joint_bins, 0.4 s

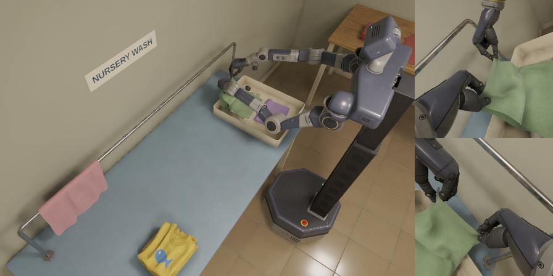R joints 19 67 -75 41 70 -30 -7, 752 -111 947, 23 11 -97, 88 40 26, 0, tips 16 40 125, 25 51 126, 6 50 126, -10 43 56, -22 42 51. L joints 1 53 -19 39 -130 46 128, 724 36 934, 27 -14 -95, -64 71 -29, 0, tips 17 -38 125, 25 -53 127, 7 -50 126, -10 -43 56, -22 -42 51. Torso joints 655. Base. Camera 67 1245 2218, 33 -52 -79, -83 -56 3

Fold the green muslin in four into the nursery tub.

127 124 128 126 127 132 126 0 128 128 128 128 128 128 128 128 128 128 128 128 128 128 128 127 128 129 123 131 124 122 0 128 128 128 128 128 128 128 128 128 128 128 128 128 128 128 128 128 128 128
